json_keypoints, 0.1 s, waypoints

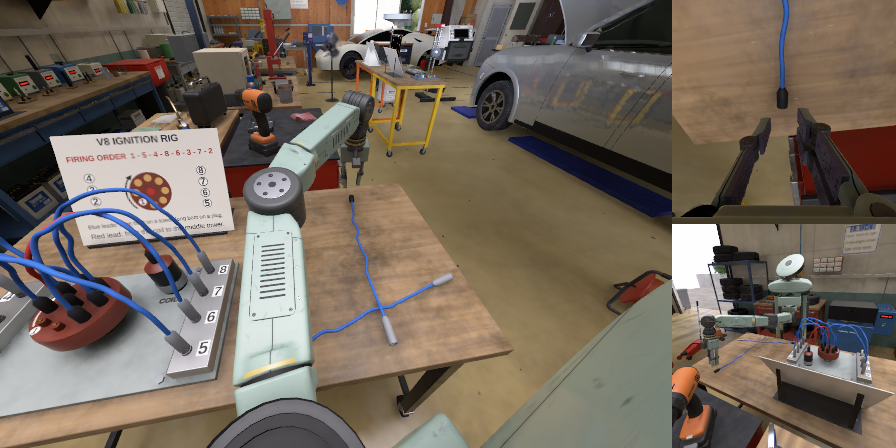R 809 -417 944, 18 -9 -98, 45 89 0, 33. Base. Head -29 41. Camera 230 -40 1350, 66 -36 -66, -48 -88 0
{"arm": {"points": [787.6, -406.5, 1061.6, 796.5, -440.5, 943.8, 820.6, -393.0, 943.9]}, "base": [0.0, 0.0, 0.000], "head": [-0.499, 0.722]}

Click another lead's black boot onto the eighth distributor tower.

{"arm": {"points": [767.8, -397.7, 1024.0, 776.8, -431.6, 906.2, 800.9, -384.2, 906.4]}, "base": [-0.2, 0.1, 0.000], "head": [-0.486, 0.724]}
